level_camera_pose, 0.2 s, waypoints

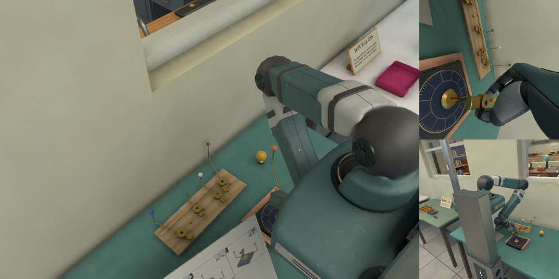R 202 940 575, 27 83 48, -87 -1 50, 13, tips 16 27 124, 16 66 125, 6 45 62. Base. Camera 1062, -3 74 67, 100 3 0
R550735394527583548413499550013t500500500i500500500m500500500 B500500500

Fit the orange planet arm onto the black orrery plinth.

R550740394527583550413499549000t501518494i503481494
